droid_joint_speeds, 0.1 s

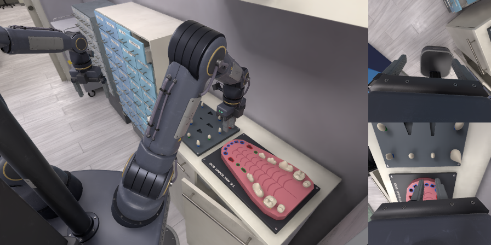R joints 9 15 -25 102 -14 54 -71, 374 -438 875, 0 -1 -100, 72 -69 0, 26. L joints -22 24 -5 93 -18 70 25, 456 133 955, 0 0 -100, 0 -100 0, 110. Torso joints 428. Base. Camera -257 -352 1454, 74 11 -66, 11 -99 -4

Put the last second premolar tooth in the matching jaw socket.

[-0.44, 0.23, 0.16, -0.08, -0.04, 0.02, 0.74, 0.76, 0.00, 0.00, 0.00, 0.00, 0.00, 0.00, 0.00, 0.00, 0.000, 0.000, 0.000, 0.00]
